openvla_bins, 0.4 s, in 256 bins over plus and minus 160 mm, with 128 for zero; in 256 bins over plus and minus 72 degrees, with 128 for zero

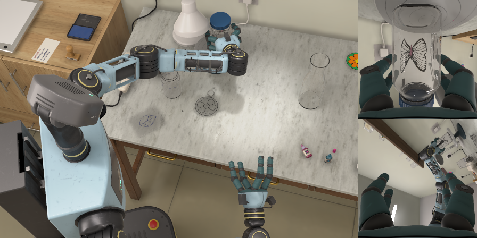R 215 133 1438, -4 -98 20, -59 19 78, 110, tips 19 -63 131, 19 63 131, -19 63 131, -19 -62 131. L 152 -312 1746, -18 -58 80, -97 24 -5, 81, tips 19 47 130, 19 -50 131, -19 -51 131, -19 48 131. Camera 1501, -9 -52 -85

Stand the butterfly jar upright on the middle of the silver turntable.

128 128 128 128 128 128 252 128 128 128 128 128 128 128 128 128 128 128 128 137 148 105 128 128 128 240 128 138 128 128 120 128 128 121 128 128 137 128
